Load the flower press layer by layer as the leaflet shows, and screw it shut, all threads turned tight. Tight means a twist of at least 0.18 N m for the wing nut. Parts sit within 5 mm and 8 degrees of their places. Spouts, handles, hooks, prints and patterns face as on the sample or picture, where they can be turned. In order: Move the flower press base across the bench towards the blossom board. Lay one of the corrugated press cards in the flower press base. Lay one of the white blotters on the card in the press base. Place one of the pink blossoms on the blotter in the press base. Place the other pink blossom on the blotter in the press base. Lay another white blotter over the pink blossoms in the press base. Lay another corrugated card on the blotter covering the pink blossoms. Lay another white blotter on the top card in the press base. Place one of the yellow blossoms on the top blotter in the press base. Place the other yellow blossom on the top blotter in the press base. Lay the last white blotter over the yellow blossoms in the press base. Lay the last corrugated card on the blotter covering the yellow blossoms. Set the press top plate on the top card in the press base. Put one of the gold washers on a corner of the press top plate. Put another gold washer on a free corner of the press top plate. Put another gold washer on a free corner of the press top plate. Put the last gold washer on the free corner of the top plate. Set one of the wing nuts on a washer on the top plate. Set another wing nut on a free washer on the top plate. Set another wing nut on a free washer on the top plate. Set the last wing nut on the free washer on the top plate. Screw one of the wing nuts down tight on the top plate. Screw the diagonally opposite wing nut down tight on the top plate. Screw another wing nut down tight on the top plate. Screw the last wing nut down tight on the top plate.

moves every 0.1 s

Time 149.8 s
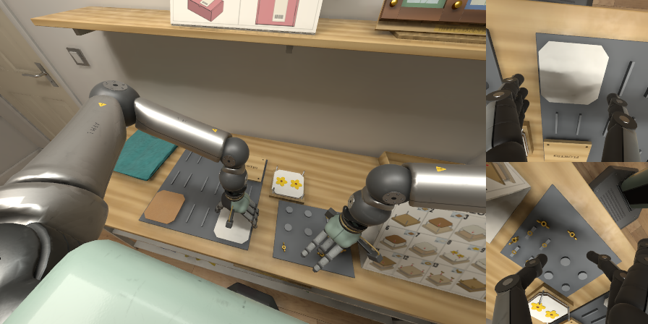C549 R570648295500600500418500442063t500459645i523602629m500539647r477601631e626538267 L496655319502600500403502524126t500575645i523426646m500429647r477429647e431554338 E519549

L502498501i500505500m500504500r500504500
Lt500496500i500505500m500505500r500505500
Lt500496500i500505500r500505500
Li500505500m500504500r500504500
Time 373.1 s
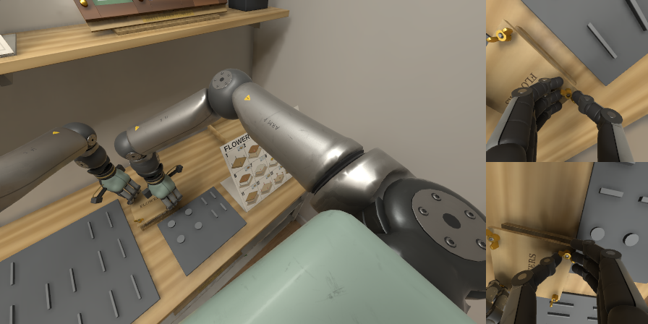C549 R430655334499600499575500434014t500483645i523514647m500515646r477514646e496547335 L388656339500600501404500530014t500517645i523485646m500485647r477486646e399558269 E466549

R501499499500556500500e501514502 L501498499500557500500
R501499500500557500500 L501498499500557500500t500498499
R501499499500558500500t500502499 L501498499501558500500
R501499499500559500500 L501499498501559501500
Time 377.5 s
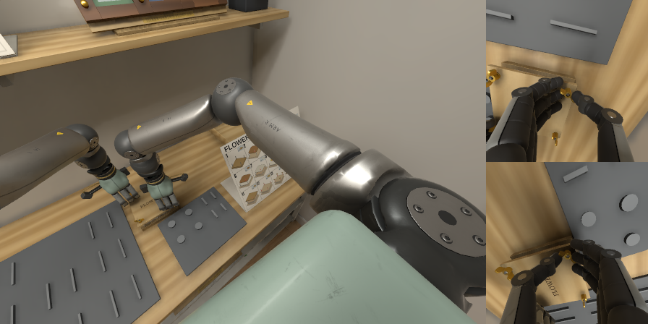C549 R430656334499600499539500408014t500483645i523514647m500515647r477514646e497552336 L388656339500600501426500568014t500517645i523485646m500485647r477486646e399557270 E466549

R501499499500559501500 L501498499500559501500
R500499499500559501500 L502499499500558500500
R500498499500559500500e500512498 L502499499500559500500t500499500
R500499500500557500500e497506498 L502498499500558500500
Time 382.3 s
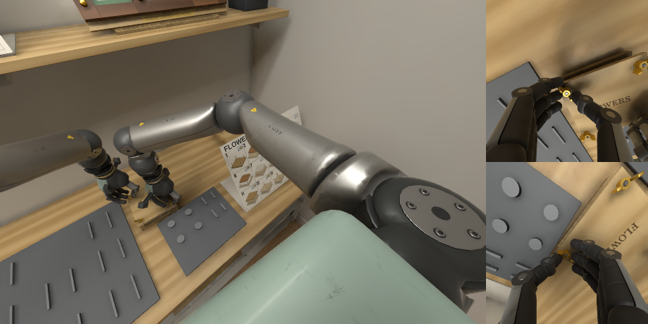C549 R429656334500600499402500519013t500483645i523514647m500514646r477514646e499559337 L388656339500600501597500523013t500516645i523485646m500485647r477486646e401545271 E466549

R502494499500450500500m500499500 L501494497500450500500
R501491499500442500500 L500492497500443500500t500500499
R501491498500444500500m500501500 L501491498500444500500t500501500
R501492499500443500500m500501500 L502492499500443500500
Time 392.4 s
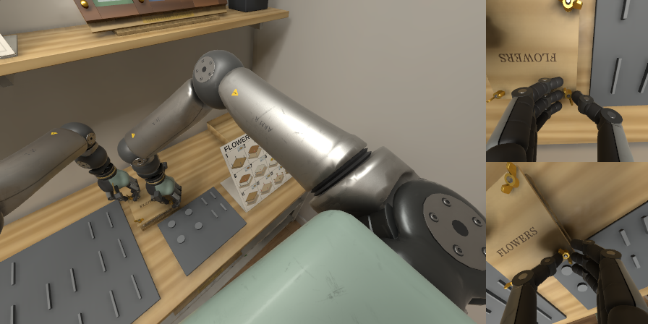C549 R429657334499600499599501513012t500484645i523514647m500514646r477514646e492539331 L388657340500600501413501450013t500516645i523485646m500486646r477486646e400561270 E466549

R502499500500538500500 L502498499500548500500
R502499499500539500500 L502498499501550501500
R501499500500539500500 L501498499501550500500
R501499500500540500500 L501499498500549500500
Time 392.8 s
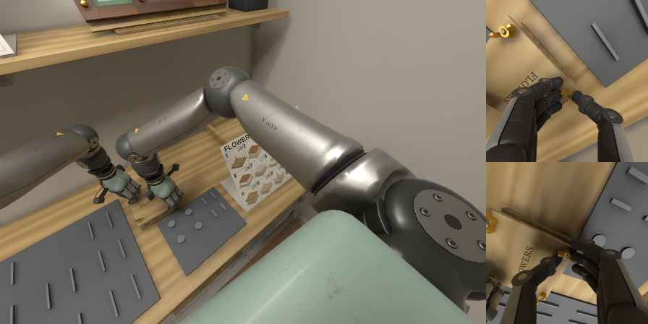C549 R429656334499600499590501456014t500483645i523514647m500515647r477514646e496546335 L388656340501600501403500522014t500517645i523485646m500485646r477486646e399556270 E466549

R501499500500541500500 L501499498500550501500t500498500
R501499500500539500500m500499500 L501499498500550501500
R501499499500540500500e500509500 L501499498500551500500e505497504
R501499499500540500500 L502499499500550500500e505501504
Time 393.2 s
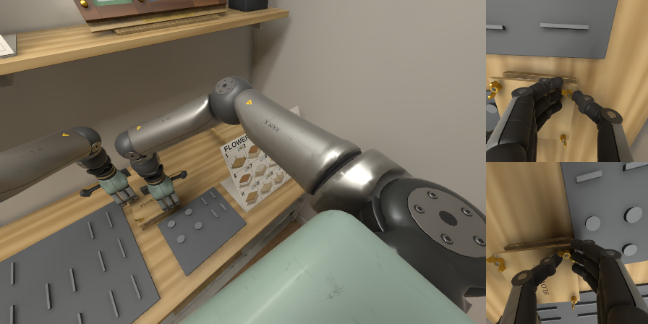C549 R429657334499600499548500412014t500483645i523514647m500516647r477514646e497551336 L387657339500600501445499584015t500518646i523485646m500485646r477486646e399553270 E466549

R501499499500540500500t500501500 L502499499500550500500t500497499e505503504
R500498499500538501500m500498500 L502499498500548500500e504503502
R500498499500526501500 L502499498500533500500
R500499499500510500500 L502499498500513501500t500496498
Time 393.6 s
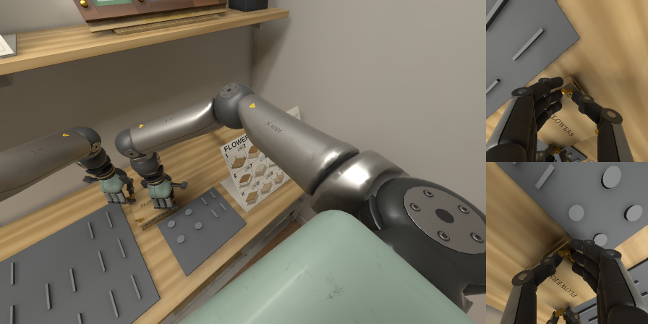C549 R430656334499600499498499400015t500483645i523514647m500516647r477514646e498555337 L387657339501600501508499600015t500517645i523485646m500485646r477486646e400552270 E466549

Rm500497499
Rm500496499
R500499499500501500500i500499500r500499500 L503499498500500499500t500498499i500501500r500501500
R500499500500510501500t500503499m500497499 L503499498500509499500e503507502
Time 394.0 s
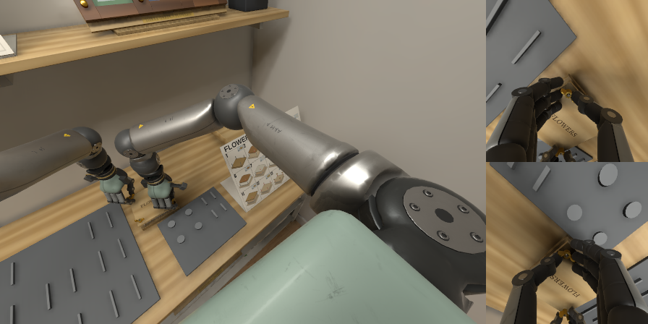C549 R430657334500600499495499400014t500484645i523514647m500516647r477514646e498555337 L388657340500600501511499599013t500516645i523485646m500485646r477486646e400552270 E466549

R500499500501521501500t500506498i500497499m500496498r500498499e498501499 L502499498500521500500t500494498i500502499m500503499r500503499
R500499499501527500500r500498499e497499498 L502499498500527500500t500489496i500505498m500505498r500505498e504505503
R500499499500528500500 L502499498500528500500t500486495i500506498m500507498r500506498
R500499499500529501500m500495499e498503498 L502499498500528500500t500490496i500504499m500504499r500504499e503504503
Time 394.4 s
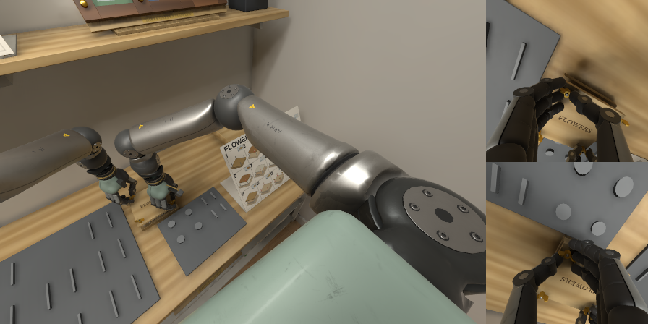C549 R430657334499600499460499408014t500485645i523512646m500516647r477512646e498556337 L388657340501600501546499589006t500512644i523490645m500488645r477490645e400552270 E466549

R500498499500530501500e498499499 L501498498500529501500t500494498m500504499
R500498499500529500500 L501499497500529500500t500497499m500504499e503505502
R500499500500529500500e497503498 L501499497500528500500t500499500i500499501m500503500r500499501
R502499499500493500500 L500499498500492500500t500499500i500498501r500498501e504502503
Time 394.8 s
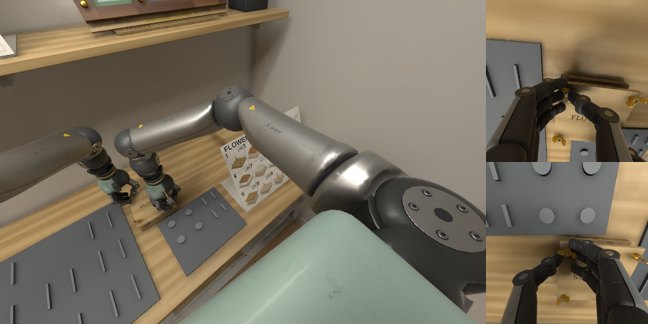C549 R429657334499600499429499430020t500485645i523512646m500522649r477512646e498556337 L388657340501600501576499564005t500511644i523491644m500488646r477492645e400553270 E466549

Re499498499
Rt500505498i500499500 L501499499t500498499
Li500501500m500502499r500501500
Li500501500r500501500
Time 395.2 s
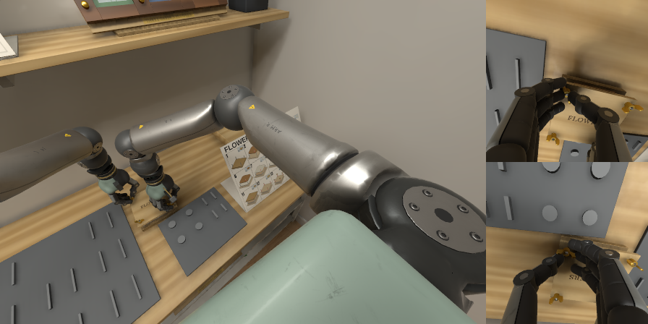C549 R429657334498600499437498422016t500487644i523511646m500521649r477512646e498556337 L388657340501600501568499573004t500511644i523490645m500489646r477491645e400552271 E466549

R504500498500503499500 L501499498500504501500t500501501i500499501m500501500r500499501
R506500499500514499500e497500498 L502500498500515501500e503505502
R506501499500524499500e498500499 L502500497500524500500t500501501
R506501499500527499500e500504500 L501500497500528500500r500499500e502505502
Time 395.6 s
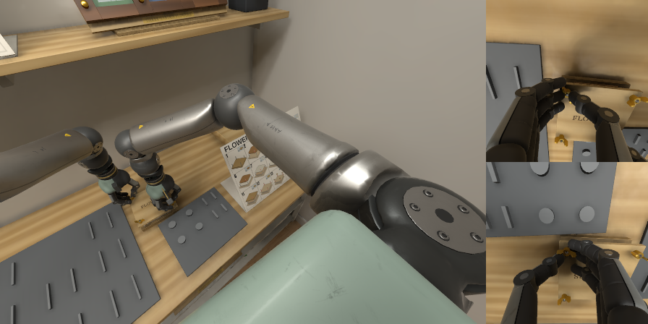C549 R430657334499600500423499436016t500487644i523511646m500521649r477512646e498555337 L388657340500600501581499558005t500512644i523489646m500489646r477490646e400552270 E466549

R505500498500529499500e499501498 L501500497500530501500i500499500m500499500
R504500497499529500500e497500500 L501500497500529501500
R503500496499526500500r500499500 L501500497500526500500t500500499r500499500
R502500497500517500500t500495502i500502501m500500501r500501501 L501500498500517500500
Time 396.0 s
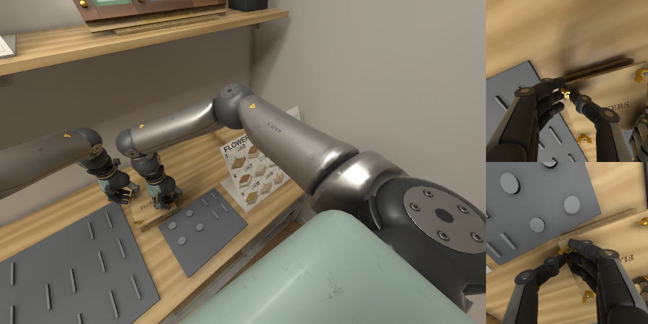C549 R430657334499600499404499473004t500491643i523511646m500512646r477512646e498556337 L388657339500600502598500519007t500513645i523489646m500488646r477489646e399550270 E466549

R502500497500509500500t500493503m500501501 L500500498500509500500
Rt500492503i500503501m500501500
Rt500492503i500504501
Rt500491503i500505501 Lt500499500m500501500
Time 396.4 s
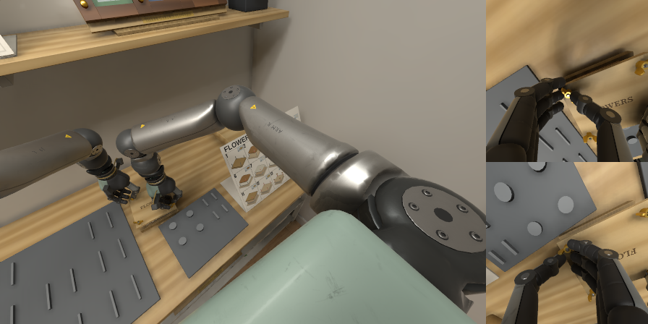C549 R430657334499600499402499481006t500489643i523510646m500513646r477513646e499556337 L388657340500600502599500511008t500514644i523489646m500488646r477489646e400550270 E466549

R501499499 L501499499500500500500
Rt500490503i500506502
Ri500507502 L501499498
Rt500489503
Rt500489504i500508502
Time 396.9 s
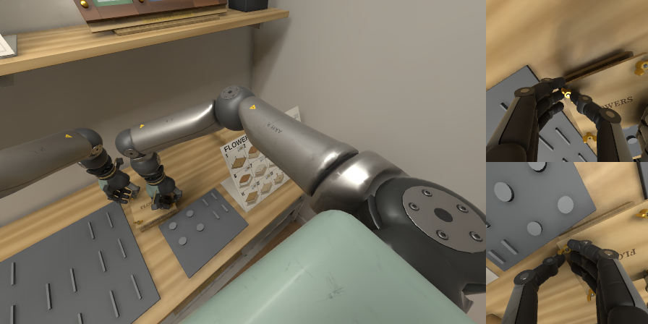C549 R430657334500600499402499480007t500488644i523510646m500513646r477513646e499556337 L388657340500600502599500511008t500514644i523489646m500488646r477489646e400550271 E466549

R501499500500495500500t500487503i500510502m500502500r500502500 L501499498500494500500t500499500
R501499500500482500500t500486503i500511502 L500499497500481500500t500499500m500501500
R500496499500468501500i500511502m500501500 L500496496500467500500t500501500m500499500
R500490499500455500500t500501500 L501491497500455500500i500499500r500499500
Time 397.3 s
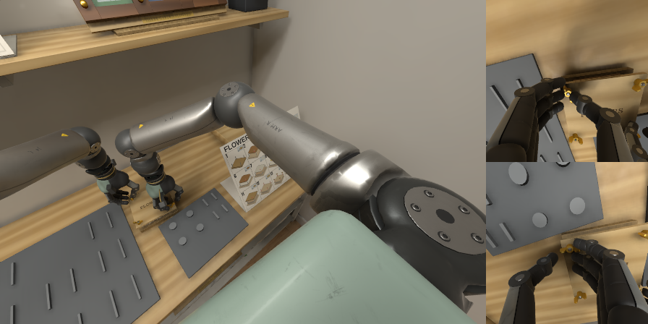C549 R430656334499600499415499447021t500476647i523520648m500514646r477514646e498554337 L388655339500600501589499546008t500514644i523488646m500488646r477489646e399551270 E466549

R501486499500447500500t500506499i500498500e496476497 L502487499500447499500t500502500i500498500m500498500r500498500
R502485498500446500500t500507498i500494499 L502485499500446499500i500498500m500498500r500497500
R503488499500445500500 L502487500500445500500i500498500m500498500
R503494499500446500500t500503499 L502493501500446500500
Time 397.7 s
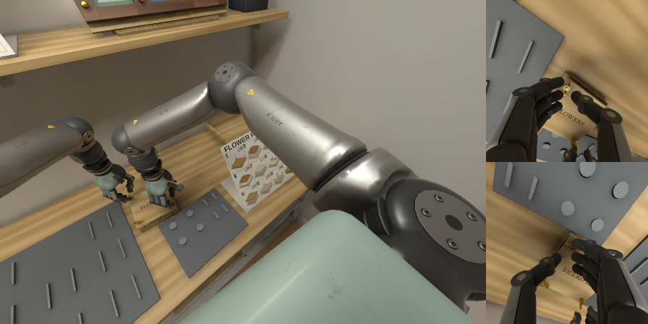C549 R430651334499600499482499402014t500482645i523516647m500514646r477515647e497544336 L388650340500600502526498596012t500515644i523486646m500486646r477486646e397553269 E466549

R504497499500445500500 L502497501500445499500
R503498499500445500500e494483492 L501499500500445499500e507506503
R503499499501445500500 L501499500500445500500
R503499498501446500500e497493496 L502497500500446500500e507501506
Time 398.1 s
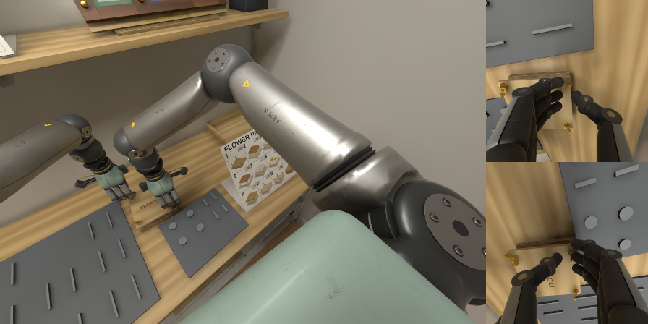C549 R431650334499600500560500420013t500483645i523515647m500514646r477515647e496536333 L388650341500600502446499584012t500516645i523486646m500486646r477486646e399556269 E466549

R503498498500446500500e500502500 L502499500500446500500e509500506
R503499499500446500500e501505502 L502498501500445500500
R503499500500445500500 L502499501500445499500e508502506
R503499499500444500500e499498499 L501499500500445499500
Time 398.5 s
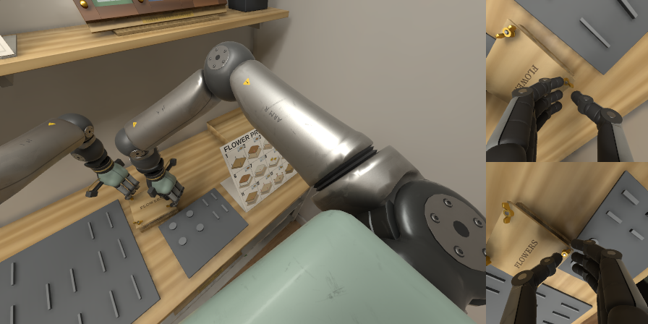C549 R432650334499600499598501480013t500483645i523515647m500514646r477515647e496535333 L388650341500600501404500528012t500516645i523486646m500486646r477486646e400556270 E466549

R503498498500444500500e500502501 L501497500500444500500e508501505
R503499498500445500500e500503501 L502499499500444500500e506501505
R503498499501456500500e500504501 L501498500500456500500
R502499499501477500500 L501499499500477500500
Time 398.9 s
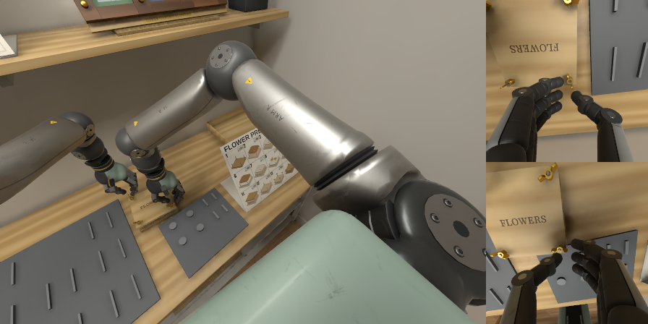C549 R433649333499600500582501557013t500483645i523515647m500514646r477515647e497535334 L388650343500600501414501450012t500516645i523486646m500486646r477486646e401556272 E466549

R501499499500493500500
hold
L501499497500500500500
hold
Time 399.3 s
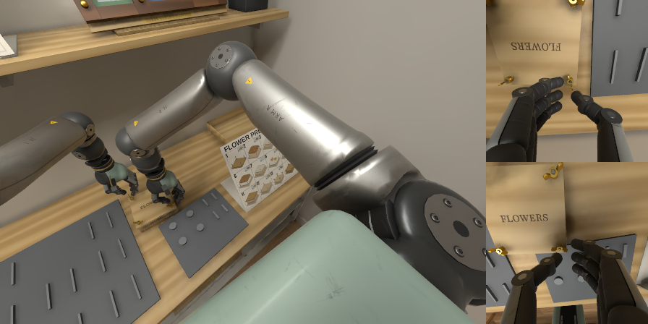C549 R433649333499600499581501559013t500483645i523515647m500514646r477515647e497535334 L388650342500600501415501448012t500516645i523486646m500486646r477486646e401556272 E466549

hold
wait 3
R495504495500521500500 L501504493500508500500
R490507491500541500500 L502508489500515500500
R493505493500548500500 L501506491500511500500
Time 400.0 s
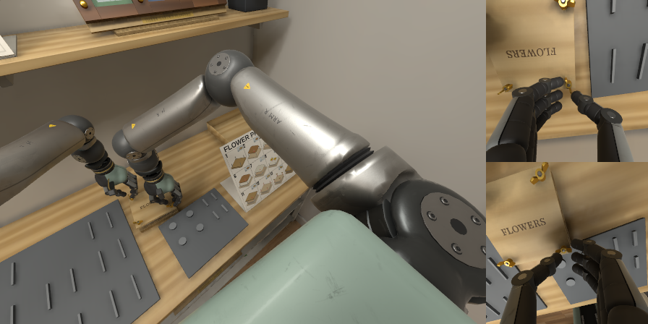C549 R430651331499600499595501532013t500483645i523515647m500514646r477515647e495540334 L388652340500600501409500458012t500516645i523486646m500486646r477486646e399556270 E466549

R498501497500548500500
R501499500500548501500
R502499499500548501500
R502499499500549500500 L502499498
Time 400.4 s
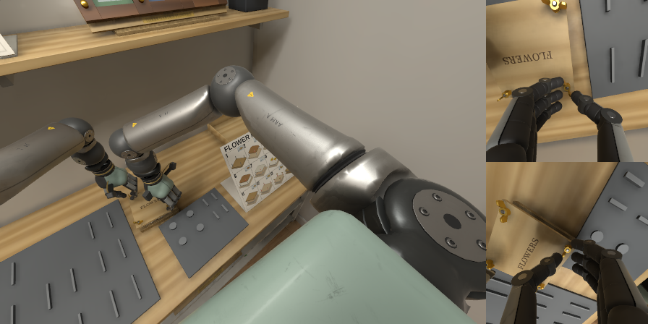C549 R430652331499600499592501460013t500483645i523515647m500514646r477515647e498547336 L388652340500600501408501461012t500516645i523486646m500486646r477486646e398556269 E466549

R501499499500548500500
R500499499500548500500e500511500
R501499500500548500500e498503499 Le504502504
R501499499500549500500e498503500
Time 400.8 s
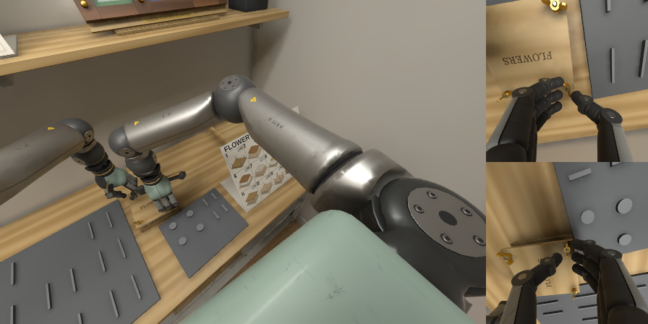C549 R430652331499600499541499409013t500483645i523515647m500514646r477515647e498551337 L388652340500600501408501461012t500516645i523486646m500486646r477486646e398556269 E466549

R501499499500545500500e497501499
R501504499500528500500 L501503498
R501508500 L501508498
R501511499 L501511498
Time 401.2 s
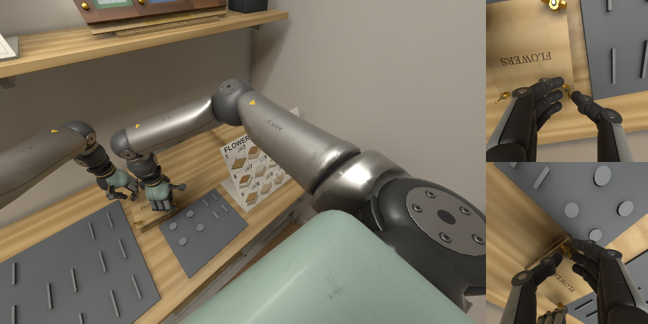C549 R430654331500600499499499400013t500483645i523515647m500514646r477515647e498553337 L388654340500600501408501461012t500516645i523486646m500486646r477486646e398558269 E466549

R500509499500504501500 L501509499500504500500
R500504499500524501500 L502505499501524500500
R501500499500542500500 L502500499501542500500
R502499499500530500500 L500498498500531501500
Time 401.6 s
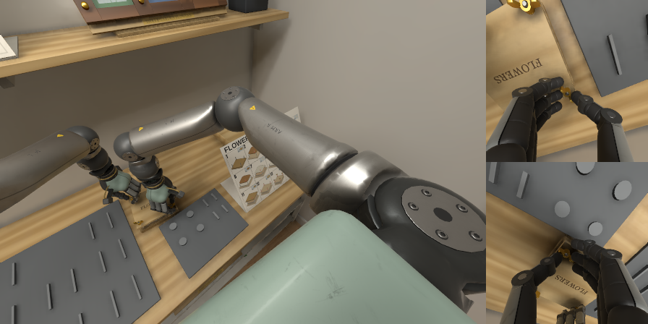C549 R430657331499600499465499406013t500483645i523515647m500514646r477515647e498557337 L388658340501600502400501494012t500516645i523486646m500486646r477486646e399558269 E466549

R501499499500511500500
hold
L502499499500500500500
R501499500500501500500i500498500r500498500e498495498 L502499499500502500500t500501500i500501500r500501500
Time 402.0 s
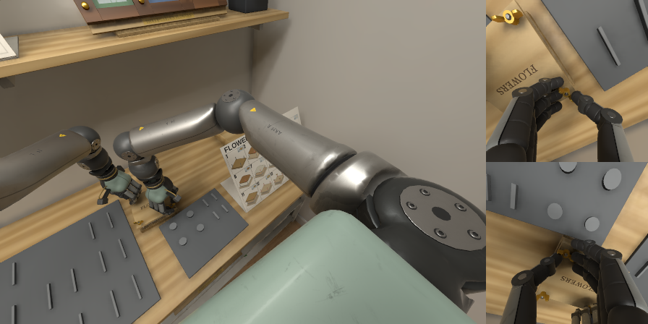C549 R430657331499600499456499410013t500483645i523515647m500515646r477515647e498558337 L388658340500600501400500503013t500516645i523486646m500485647r477486646e399557270 E466549

R502499500500512500500t500503499i500498499m500499500r500499500e497491498 L501499499500512500500t500497500m500502500
R501499499500523500500t500506498i500497499m500497499r500498499 L501498499500523500500t500491497i500504499m500505499r500504499
R501500499500528500500t500505498m500497499e498498498 L501498499500528500500t500486495i500506498m500507498r500506498e506493503
R501500500500528501500 L502499499500528500500t500490495i500504498r500504498
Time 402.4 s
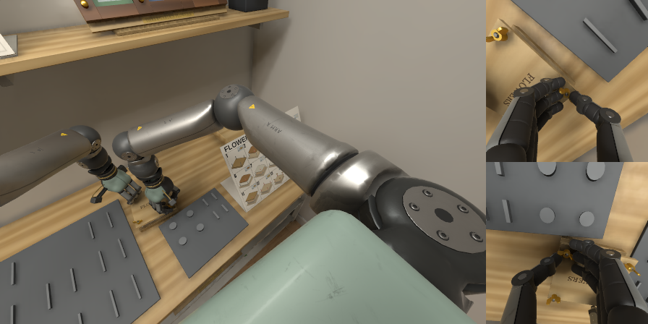C549 R430656331499600499433499426017t500483645i523513646m500518647r477513646e498555337 L388657340501600501405500533007t500511643i523489645m500487647r477489645e400554270 E466549

R501499499500500500500t500506498r500499500 L501499498500500500500t500496499i500502500r500502500
Lt500498499r500501500
L501499498t500498500
Lt500501501i500499500m500503499r500499500
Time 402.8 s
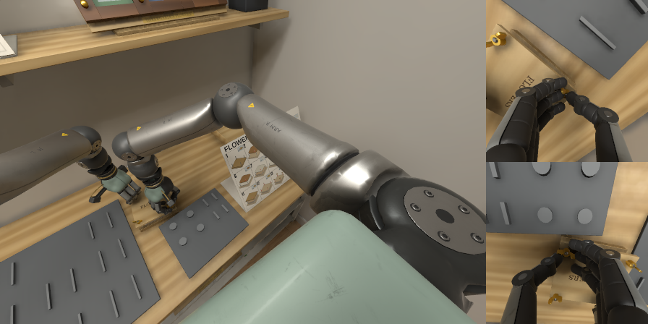C549 R430656331499600499433499426018t500484645i523512646m500520648r477512646e498554337 L388657340501600501405500533002t500507642i523491645m500488646r477491645e400554270 E466549

hold
hold
R502501499500497500500 Lt500502502i500499501m500502500r500499501
R502503499500494500500 Lt500503501
R502504499500495500500 Lt500502501
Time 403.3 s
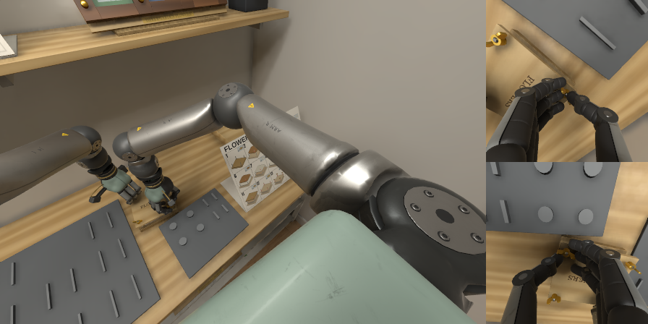C549 R429656331499600499435499424017t500485644i523512646m500520648r477512646e498554337 L388657340501600501405500533004t500509643i523490646m500487647r477490646e400554270 E466549

R503505499 Li500501500m500503499
R503505499 Lm500502499
Lt500502501i500500501
Li500499500
Lm500501500
Lt500502501
